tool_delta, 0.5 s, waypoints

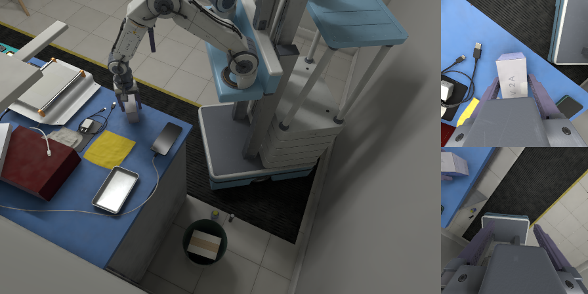R -209 805 978, 0 100 0, -19 0 98, 80. L -282 946 737, 0 100 0, 96 0 27, 57. Camera 1729, 8 86 51, 100 -10 0

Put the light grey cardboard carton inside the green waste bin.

L500500502500500500494
